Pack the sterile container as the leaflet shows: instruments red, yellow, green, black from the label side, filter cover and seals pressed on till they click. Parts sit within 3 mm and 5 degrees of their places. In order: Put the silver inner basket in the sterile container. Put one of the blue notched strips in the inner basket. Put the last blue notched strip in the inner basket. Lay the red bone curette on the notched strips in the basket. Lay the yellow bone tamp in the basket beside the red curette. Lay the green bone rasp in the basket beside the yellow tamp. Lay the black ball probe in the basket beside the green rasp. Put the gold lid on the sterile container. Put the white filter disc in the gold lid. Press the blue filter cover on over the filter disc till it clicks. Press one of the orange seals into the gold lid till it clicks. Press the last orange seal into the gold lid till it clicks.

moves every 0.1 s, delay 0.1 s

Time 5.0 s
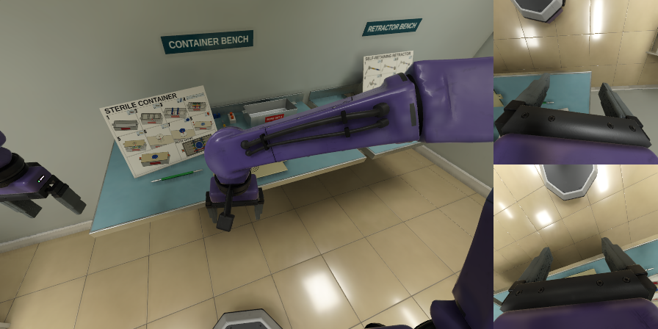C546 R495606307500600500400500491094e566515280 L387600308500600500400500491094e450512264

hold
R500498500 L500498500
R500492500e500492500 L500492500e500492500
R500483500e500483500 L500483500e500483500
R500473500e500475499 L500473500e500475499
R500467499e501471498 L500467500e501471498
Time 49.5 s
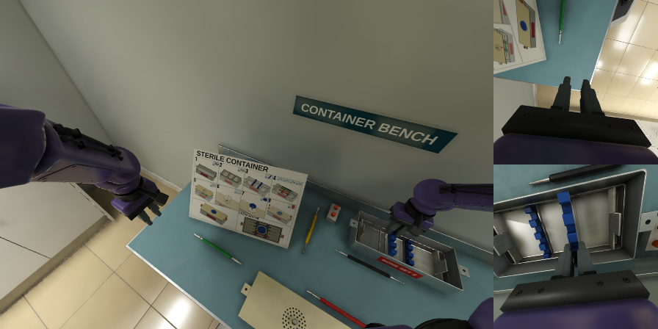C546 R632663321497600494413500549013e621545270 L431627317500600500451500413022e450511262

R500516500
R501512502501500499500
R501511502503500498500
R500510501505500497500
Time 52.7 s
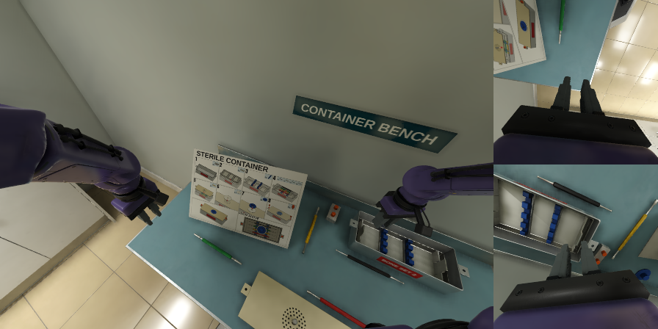C546 R612645320500600500400500492022e606524268 L431627317500600500451500413022e450511262

R477506478500474500500e492492497
R479506476500474500500e492492497
R480507475500474500500e492493497
R481507474500475500500e491493499
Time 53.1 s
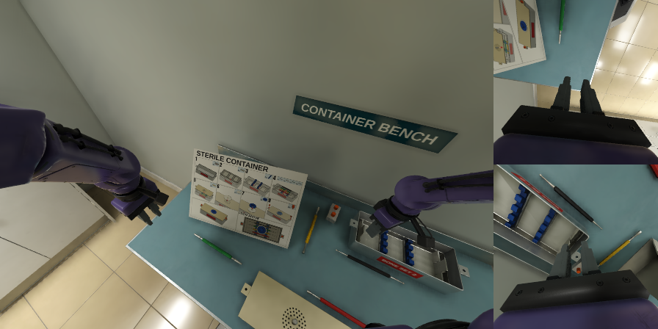C546 R605647314500600500407500464022e604522266 L431627317500600500451500413022e450511262

R484506477500478500500e491494500
R487505481500482500500
R492503487
R495502493
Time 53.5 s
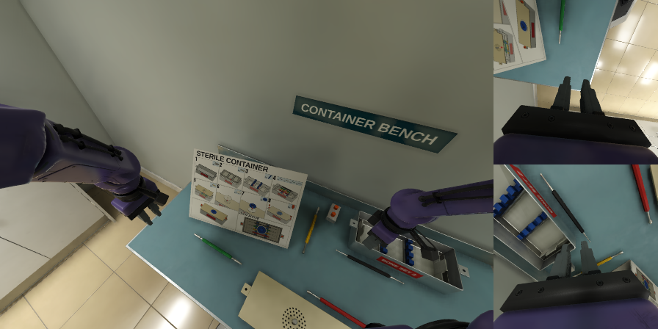C546 R599649307500600501419500442022e601520266 L431627317500600500451500413022e450511262

hold
hold
hold
B500500499
B499500492
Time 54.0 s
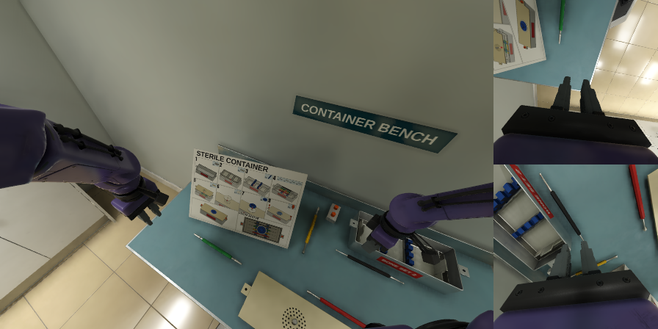C546 R598649305500600500422500438022e601519266 L431627317500600500451500413022e450511262

B497500479
R501500499 B494500464
R502500498 L502499499 B491500450
B489501438
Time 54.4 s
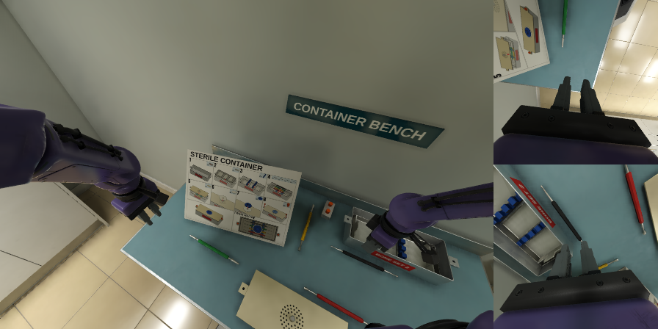C546 R598649304500600500422500438022e601519266 L431627317500600500451500413022e451511261

R502500498 L502499499 B488501430
B488501426
B488501425
L500500501 B488501425
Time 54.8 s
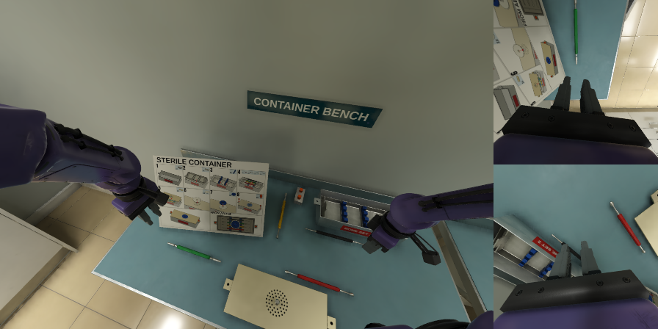C546 R598649305500600500422500438022e601520266 L431627317500600500451500413022e450511262

B488501430
B489501438
L499500499 B491501450
B494500463
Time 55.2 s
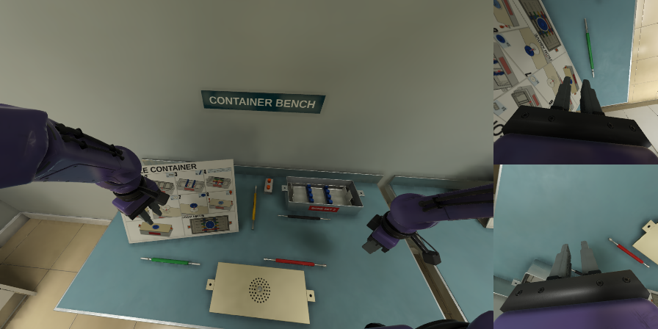C546 R598649305500600500422500438022e601520266 L431627317500600500451500413022e450511262

R498499501 B497500478
hold
R498500502 L498501500
hold
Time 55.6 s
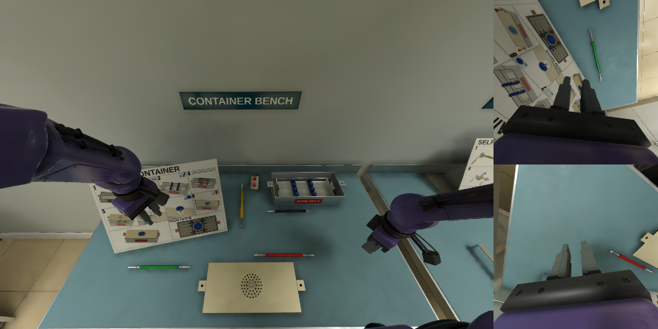C546 R598649305500600501422500438022e601520266 L431627317500600500451500413022e450511262

hold
hold
hold
hold
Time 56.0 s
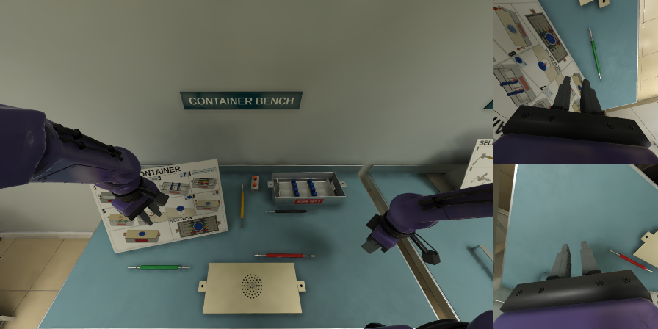C546 R598649305500600500422500438022e601520266 L431627317500600500451500413022e450511262

R487504501500495500500
R473508501500489500500
R457512501500482500500
R446515502500478500500
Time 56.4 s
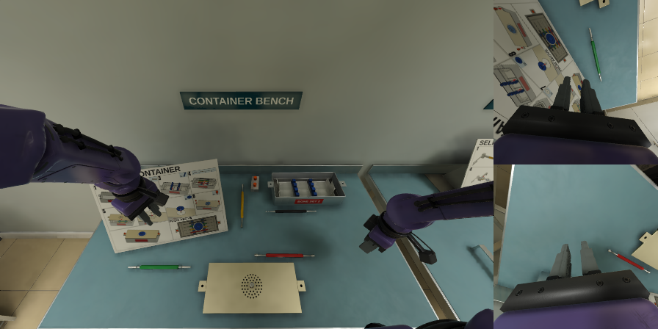C546 R595650305500600500424500435022e599520268 L431627317500600500451500413022e450511262

R439517502500475500500
R436519502500474500500
R435519501500474501500
R435519501500474501500
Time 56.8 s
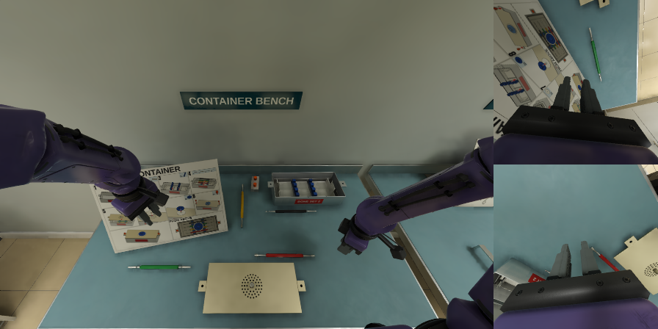C546 R578655306501600501443501418022e586520281 L431627317500600500451500413022e450511262

R435519501500474501500
R435519502500473501500
R435519501500473501500
R437518501500474501500
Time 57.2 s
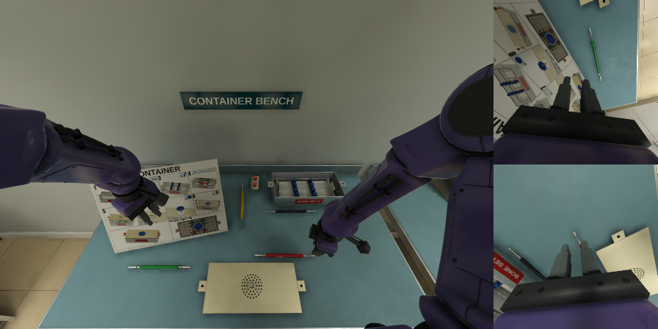C546 R558661306501600500468501405022e567524292 L431627317500600500451500413022e450511262

R444516501500478501500
R455513501500482500500
R471508501
R485504500500494501500
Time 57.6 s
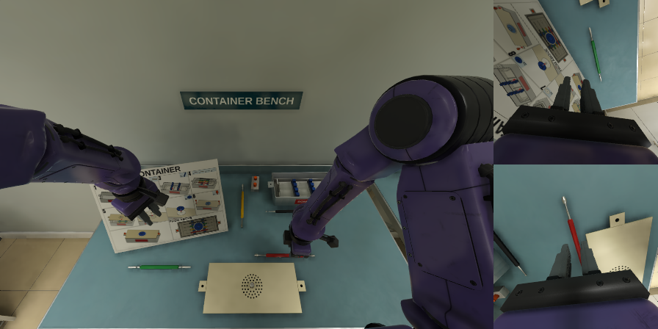C546 R540667307500600500493500400022e552529296 L431627317500600500451500413022e451511262

hold
hold
hold
hold
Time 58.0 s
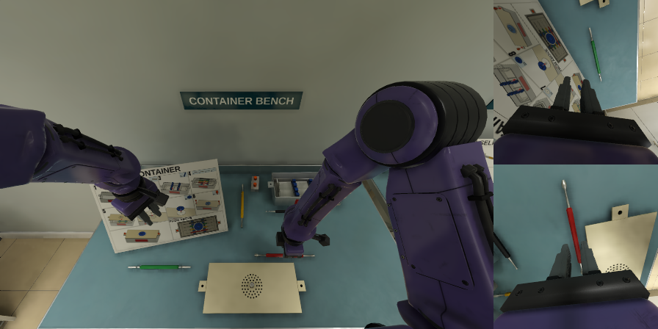C546 R536668307500600500499500400022e550530296 L431627317500600500451500413022e450511262

R500509501500500499500
R500518501
R500525501
R500526501
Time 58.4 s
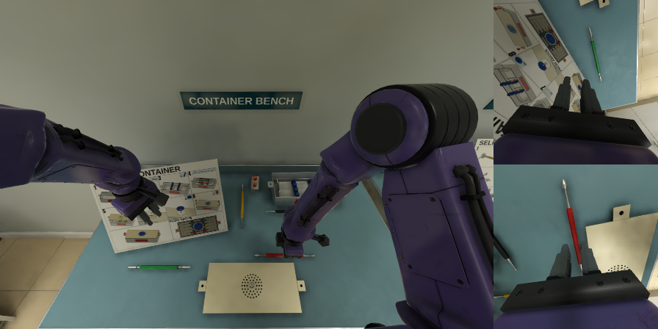C546 R536670307500600500499500400022e548532297 L431627317500600500451500413022e450511262

R500523500
R500519500
hold
R500506500
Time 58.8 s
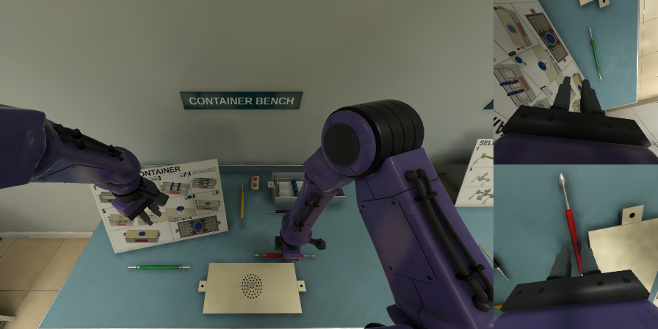C546 R536677307501600500499500400022e541539300 L431627317500600500451500413022e450511262

hold
hold
hold
R500500500500500500478
